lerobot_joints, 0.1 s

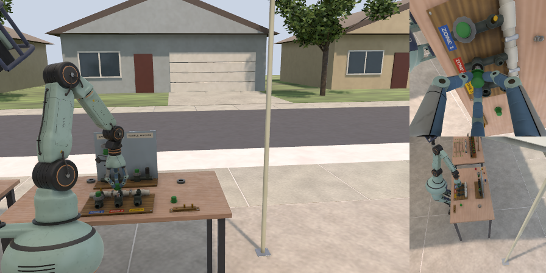R joints 33 1 136 11 34 4, 246 -166 120, 0 0 -100, 70 -72 0, 22, tips 0 -19 146, 16 9 146, -16 10 147. Torso joints 160. Base. Camera -1206 -464 685, 97 -8 -23, -9 -100 -1
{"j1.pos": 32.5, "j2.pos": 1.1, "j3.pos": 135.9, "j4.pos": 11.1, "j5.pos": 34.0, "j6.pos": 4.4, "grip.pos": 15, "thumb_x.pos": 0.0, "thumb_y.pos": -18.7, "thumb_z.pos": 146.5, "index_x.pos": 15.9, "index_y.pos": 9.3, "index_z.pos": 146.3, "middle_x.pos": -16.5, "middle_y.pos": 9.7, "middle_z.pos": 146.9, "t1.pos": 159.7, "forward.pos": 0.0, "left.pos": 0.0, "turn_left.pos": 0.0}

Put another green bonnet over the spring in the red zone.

{"j1.pos": 32.3, "j2.pos": 1.4, "j3.pos": 135.9, "j4.pos": 10.7, "j5.pos": 33.7, "j6.pos": 5.0, "grip.pos": 5, "thumb_x.pos": 0.0, "thumb_y.pos": -14.6, "thumb_z.pos": 144.4, "index_x.pos": 11.9, "index_y.pos": 6.3, "index_z.pos": 144.3, "middle_x.pos": -11.5, "middle_y.pos": 5.8, "middle_z.pos": 143.8, "t1.pos": 159.7, "forward.pos": -0.1, "left.pos": 0.0, "turn_left.pos": 0.0}
